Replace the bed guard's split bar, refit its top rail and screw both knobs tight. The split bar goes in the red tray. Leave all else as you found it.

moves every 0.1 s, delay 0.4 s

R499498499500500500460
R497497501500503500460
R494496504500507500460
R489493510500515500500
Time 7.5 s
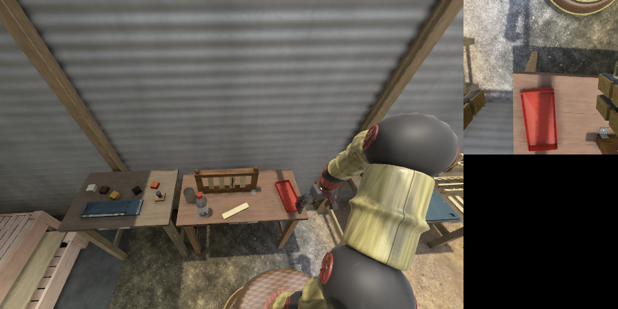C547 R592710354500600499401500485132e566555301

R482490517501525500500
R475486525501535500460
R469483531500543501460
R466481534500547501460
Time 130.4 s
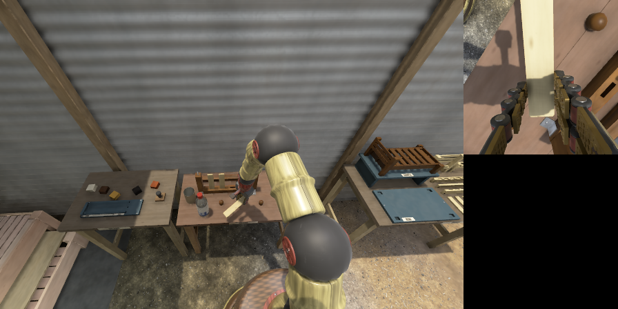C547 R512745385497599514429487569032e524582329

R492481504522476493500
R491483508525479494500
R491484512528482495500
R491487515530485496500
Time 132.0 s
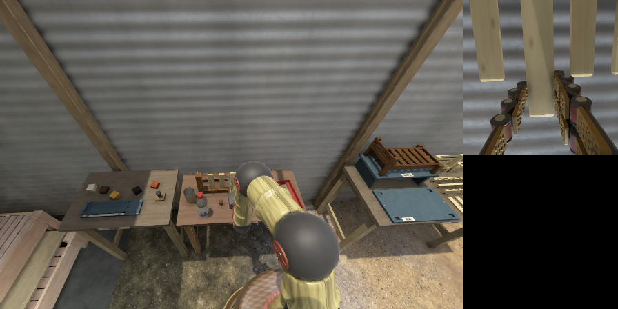C547 R499725407488508599401501488032e512616327

R500499502
hold
hold
R501502499
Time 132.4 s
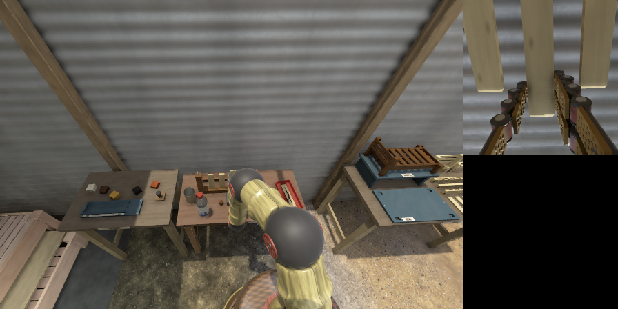C547 R499728413494500600400500494032e509625329

R501505499
R501507499
R501507499
R501506499
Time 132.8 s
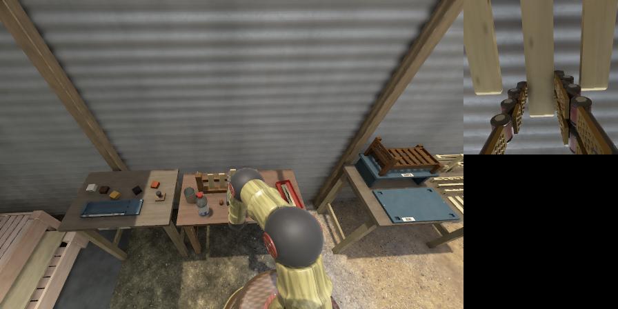C547 R499728414494500600400500494032e509625329

R501506499
R501506499
R501507498
R501508498
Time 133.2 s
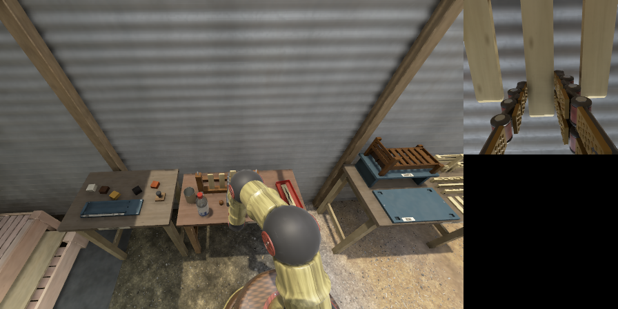C547 R499731414494500600400500494032e509628330

R501508498
R501506498
hold
hold
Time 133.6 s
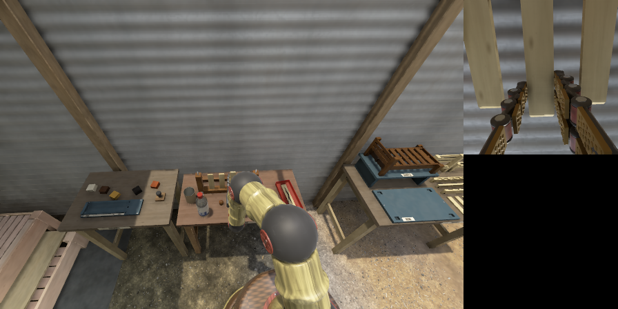C547 R498734414494499600400500494032e509631331

hold
R502504498
R502507498
R501509499
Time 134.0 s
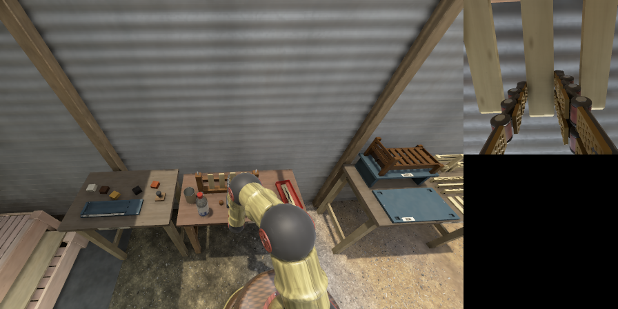C547 R498735414494499600400500494032e508633331

R501508499
R501506498
R502506498499500500500
hold
hold
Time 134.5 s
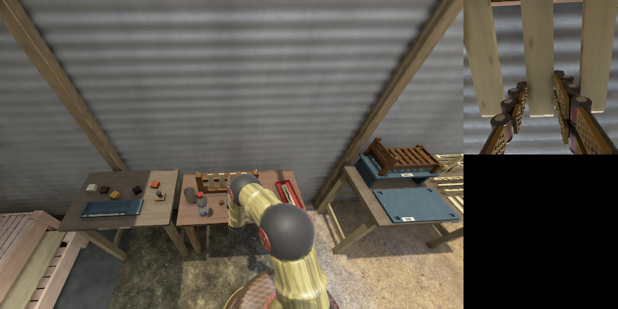C547 R498737414494499600400500494033e508634331

R501503500
R501501501499500500520
R501500500
hold
